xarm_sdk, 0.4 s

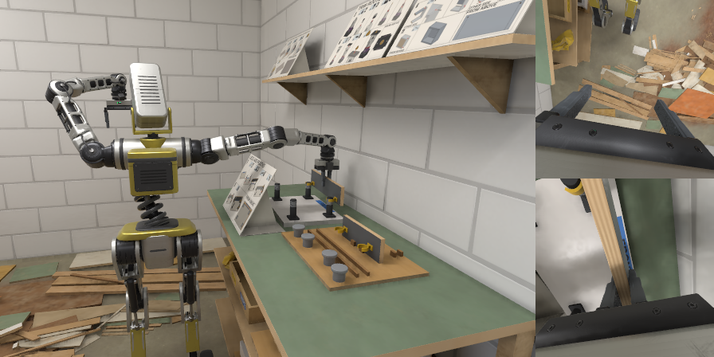R 69 -790 974, 1 0 -100, -7 -100 0, 16. L 374 153 1246, 0 0 -100, 0 100 0, 110. Base. Camera -1439 -59 1371, 94 -27 -22, -28 -96 1
right.set_servo_cartesian([69.1, -789.6, 973.7, -179.9, -0.6, -3.8])
right.set_gripper_position(121)
left.set_servo_cartesian([373.5, 153.2, 1245.9, -179.9, 0.0, -179.9])
left.set_gripper_position(850)
base.move(0.0, 0.0, 0.0)

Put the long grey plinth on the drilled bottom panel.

right.set_servo_cartesian([69.9, -789.9, 932.0, -180.0, -0.1, -3.8])
right.set_gripper_position(0)
left.set_servo_cartesian([373.4, 153.1, 1245.9, -179.9, 0.0, -179.9])
base.move(-0.1, 0.0, 0.0)
